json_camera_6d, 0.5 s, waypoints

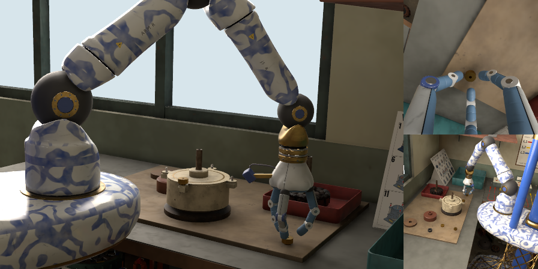R 184 200 1268, -3 98 18, 45 -15 88, 35, tips 0 -25 147, 22 13 146, -22 13 147. Base. Camera 473, 3 -98 -19
{"arm": {"position": [0.184, 0.200, 1.268], "rotation": [-0.891, -0.109, 0.442, 0.454, -0.149, 0.879], "gripper": 0.035, "thumb": [0.000, -0.025, 0.147], "index": [0.022, 0.013, 0.146], "middle": [-0.022, 0.013, 0.147]}, "base": [0.000, 0.000, 0.000]}

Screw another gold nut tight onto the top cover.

{"arm": {"position": [0.183, 0.219, 1.271], "rotation": [-0.890, -0.109, 0.442, 0.454, -0.149, 0.878], "gripper": 0.035, "thumb": [0.000, -0.025, 0.147], "index": [0.023, 0.013, 0.146], "middle": [-0.022, 0.014, 0.147]}, "base": [0.000, 0.000, 0.000]}
